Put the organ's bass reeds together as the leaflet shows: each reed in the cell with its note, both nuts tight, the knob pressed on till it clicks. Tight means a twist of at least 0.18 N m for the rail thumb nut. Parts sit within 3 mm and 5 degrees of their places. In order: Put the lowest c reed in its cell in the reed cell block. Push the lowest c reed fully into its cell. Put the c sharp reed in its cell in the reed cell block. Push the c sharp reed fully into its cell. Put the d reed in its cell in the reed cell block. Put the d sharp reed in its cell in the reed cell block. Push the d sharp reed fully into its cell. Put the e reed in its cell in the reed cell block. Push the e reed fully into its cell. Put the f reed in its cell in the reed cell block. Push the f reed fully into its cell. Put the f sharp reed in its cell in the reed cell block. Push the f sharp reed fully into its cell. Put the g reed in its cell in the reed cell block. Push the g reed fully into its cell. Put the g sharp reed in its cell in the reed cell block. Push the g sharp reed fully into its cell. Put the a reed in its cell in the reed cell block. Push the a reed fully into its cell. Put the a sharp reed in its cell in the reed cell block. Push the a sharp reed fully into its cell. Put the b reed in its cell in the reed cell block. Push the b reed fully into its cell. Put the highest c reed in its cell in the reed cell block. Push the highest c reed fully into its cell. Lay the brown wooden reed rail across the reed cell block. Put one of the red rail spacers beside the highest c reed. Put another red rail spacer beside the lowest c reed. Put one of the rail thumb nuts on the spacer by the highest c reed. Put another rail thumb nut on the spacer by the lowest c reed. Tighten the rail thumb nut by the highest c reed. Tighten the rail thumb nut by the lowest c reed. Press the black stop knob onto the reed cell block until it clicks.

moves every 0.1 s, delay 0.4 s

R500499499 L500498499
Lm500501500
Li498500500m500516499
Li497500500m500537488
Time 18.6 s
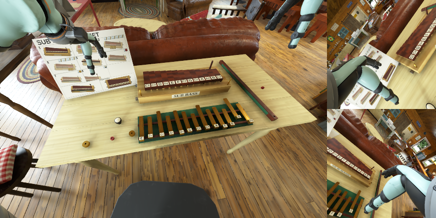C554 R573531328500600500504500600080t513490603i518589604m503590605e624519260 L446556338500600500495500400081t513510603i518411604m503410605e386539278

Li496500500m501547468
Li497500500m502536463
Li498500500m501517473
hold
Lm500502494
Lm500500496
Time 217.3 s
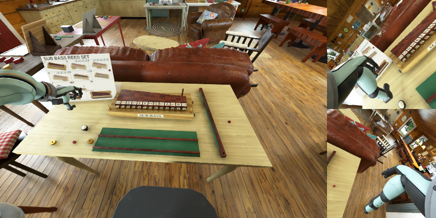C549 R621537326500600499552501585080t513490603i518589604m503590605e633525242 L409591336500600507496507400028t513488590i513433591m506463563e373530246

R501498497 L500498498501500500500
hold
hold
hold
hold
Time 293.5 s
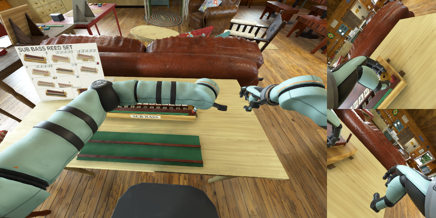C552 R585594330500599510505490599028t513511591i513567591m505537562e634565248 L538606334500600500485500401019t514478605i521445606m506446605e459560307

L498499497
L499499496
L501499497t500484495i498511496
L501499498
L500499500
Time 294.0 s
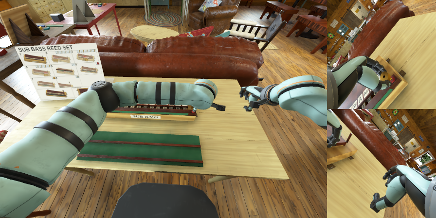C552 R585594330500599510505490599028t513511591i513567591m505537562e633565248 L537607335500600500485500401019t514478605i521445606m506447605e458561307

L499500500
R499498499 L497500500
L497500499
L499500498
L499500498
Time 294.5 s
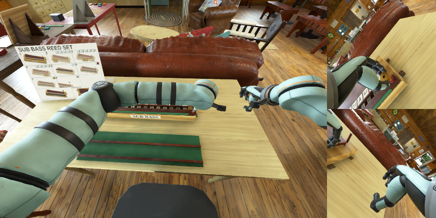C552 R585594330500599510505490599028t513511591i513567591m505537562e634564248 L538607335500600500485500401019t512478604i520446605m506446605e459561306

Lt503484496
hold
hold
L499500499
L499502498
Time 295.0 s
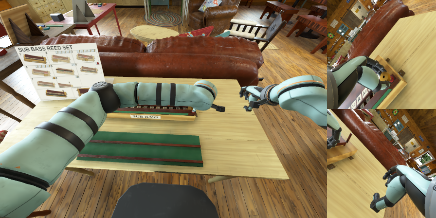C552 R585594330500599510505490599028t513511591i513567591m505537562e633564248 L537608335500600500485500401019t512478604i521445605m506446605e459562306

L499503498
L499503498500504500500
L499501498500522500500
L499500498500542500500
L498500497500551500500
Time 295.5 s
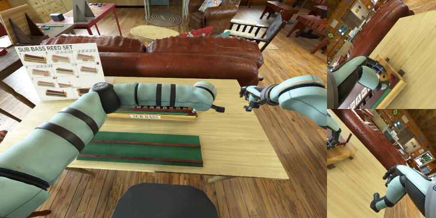C552 R585594330500599510505490599028t513511591i513567591m505537562e634564248 L538609335500600500485500401019t513478605i521445605m506447605e459562306

L498500497500552500500
L499500497499553500500
L499500497499549499500t501490497i498510498m500507498
L498499497500531498500t501496499i499503499m500502499
Lt501500500i500499500m500499500
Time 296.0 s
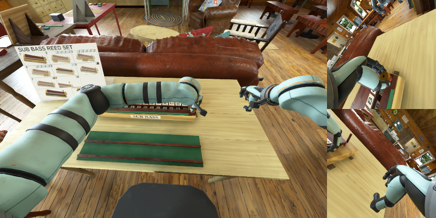C552 R585594330500599510505490599028t513511591i513567591m505537562e634564248 L538610335499600500430499428019t514476605i521444605m506445606e449565307

Lt501501500i501498500m500499500
Lt501502500i500498500m500499500
L499499498t501503500i500498500m500499500
Lt501506500i500495500m500495500
Lt500505500m500494499
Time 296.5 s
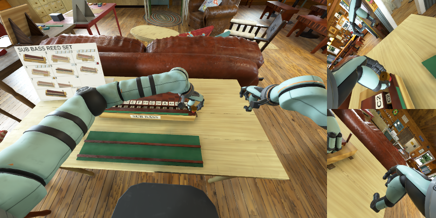C552 R585594330500599510505490599028t513511591i513567591m505537562e634564248 L538610334500600500403500477022t512477605i520442606m505443606e445567306

Li500498500
Lm500499500
Lm500501500
hold
hold
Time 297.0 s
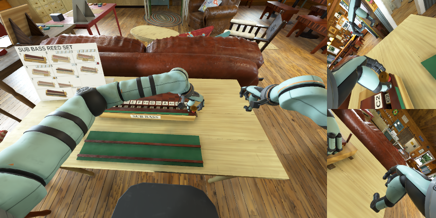C552 R585594330500599510505490599028t513511591i513567591m505537562e634564248 L538610334500600500403500477033t513483605i521437606m505437606e445567307

Rt500500501i500501502m500500501
Rt501497506i501506508m499501510
Rt501490512i502514513m499512530
Rt499483511i505518510m499531539
Rt500483506i505511505m501549531
Rt501489502i505504502m501538515
Rt500495500i503503500m501524502
Rt499498500m501511500
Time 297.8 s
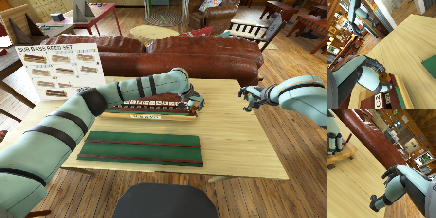C552 R585594330500599510505490599042t514505600i514579603m504540583e634564248 L538610334500600500403500477034t513484605i521437606m505437605e445567307

hold
Rm500503500
hold
L499491499t499505500i499495500m500495500
L498476499
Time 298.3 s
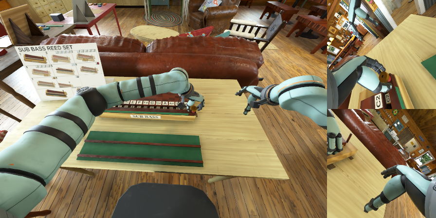C552 R585594330500599510505490599080t513490603i520589604m505588606e634564248 L538610334500600500403500477034t513484605i521437606m505437605e445567307

L488471499500497500500
L470478498500491500500
L455487497500486500500
L448495497499484500500t500501500
L447500497499484500500
L447502497499484501500
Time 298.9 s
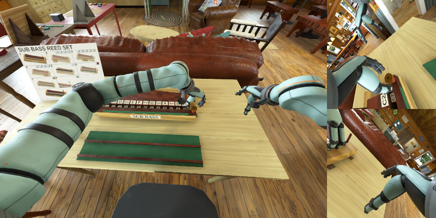C552 R585594330500599510505490599080t513490603i520589604m505589605e633564248 L536602334500600500403500475042t513488605i520433606m505433605e443562308

L447501497499483501500
L446501497499483501500
L446502497500483501500
L446502497500483500500
L446501497499483500500
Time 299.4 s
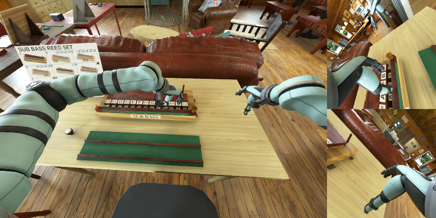C552 R585594330500599510504490599080t513490603i520589604m505589605e634564248 L509600333500600501414501449044t513489605i520432606m505433605e417559303

L446501497499483501500
L447502497500483501500
L447502497500483501500
L446501497499483500500
L447501497499483500500
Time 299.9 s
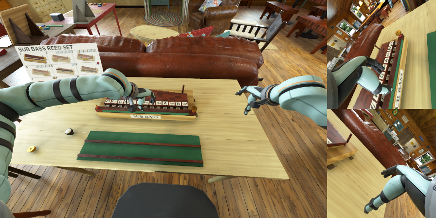C552 R585594330500599510505490599080t513490603i520589604m505589605e634564248 L480601332501600501435501424044t513489605i520432606m505433605e394555290

L448501497500483501500
L448501498500483501500
L448501497500484501500
L448501495500484500500
L448501493500484500500
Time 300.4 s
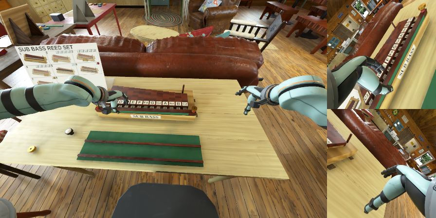C552 R585594330500599510505490599080t513490603i520589604m505589605e634565248 L451602330501600500463500407044t513489605i520432606m505433605e379547270

L449502490500484501500
L450504486500485501500
L451505482500486500500
L452505479500486500500
L454506476499487501500
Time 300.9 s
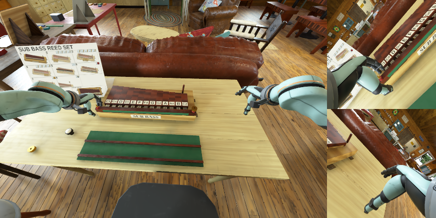C552 R585594331500599510505490599080t513490603i520589604m505589605e634565248 L425603329501600500491501400044t513489605i520432606m505433605e372536252

L455507474499488501500
L456507474500488500500
L456506474500488500500e505489484
L456506473500488501500
L456507473500487501500
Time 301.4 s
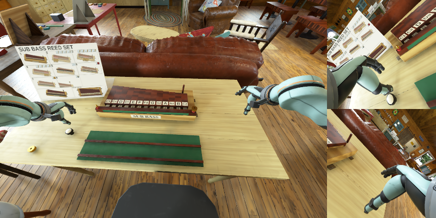C552 R585594331500599510505490599080t513490603i520589604m505589605e634565248 L395607318500600500521500402044t513489605i520432606m505433605e374523238

L456507473499487500500
L456508474499488500500
L457510475500489501500
L466512479500491501500
L481516488500494500500
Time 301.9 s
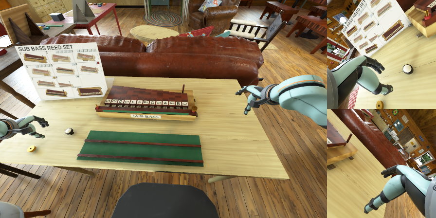C552 R585594331500599510505490599080t513490603i520589604m505589605e634564248 L373611305500600501541501409044t513489605i520432606m505433605e377516229

L492515495
L498508498
L501502499500500501500
hold
hold
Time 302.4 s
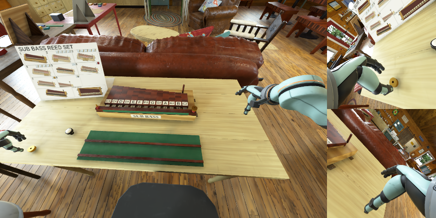C552 R585593331501599510505490599080t513490603i520589604m505589605e634565249 L351618292501600500559500419044t513489605i520432606m505433605e376518228

L500499499
L500499499
hold
hold
hold
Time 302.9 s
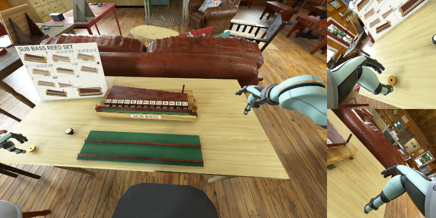C552 R585594331501599510505490599080t513490603i520589604m505589605e634565249 L351621292500600500559500419044t513489605i520432606m505433605e375519228

L502499499
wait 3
L500507499
L500516500
L500520501
L500518500
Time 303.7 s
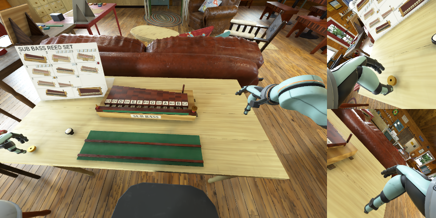C552 R585594331501599510505490599080t513490603i520589604m505589605e634565248 L351621292500600500559500419044t513489605i520432606m505433605e375520228

L500510499
hold
hold
Lt500497500i500503500m500503500
Lt500495500i500505500m500505500
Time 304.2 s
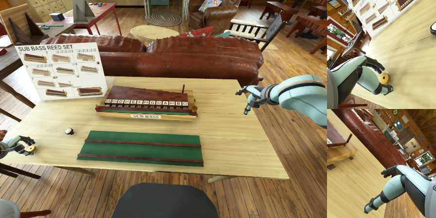C552 R585594331501599510505490599080t513490603i520589604m505589605e634565248 L351630292500600500559500419044t513489605i520432606m505433605e373525232

Lt500495500i500505500m500505500
Lt500495500i500506500m500505500
L501499499t500496500i500506500m500505500
Lt500496500i500506500m500505500
Lt500496500i500506500m500505500
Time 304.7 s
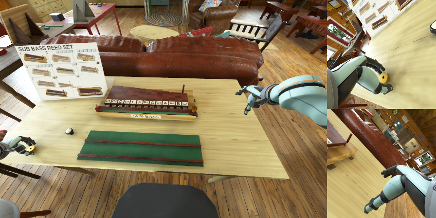C552 R585594331501599510505490599080t513490603i520589604m505589605e634565248 L351630292500600500559500419037t513486605i520436606m505436605e373526233

Lt500495500i500506500m500505500
Lt500495500i500506500m500505500
Lt500500499m500501500
Lt500494498i500504498m500503498
Lt501487496i499506497m500505497
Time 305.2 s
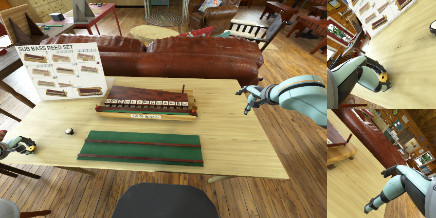C552 R585594331501599510505490599080t513490603i520589604m505589605e634565248 L351630292500600500559500419024t513480605i520444606m505443605e373526233

Lt502481495i499507497m500507497
hold
Lt502484496
hold
Lm499508497
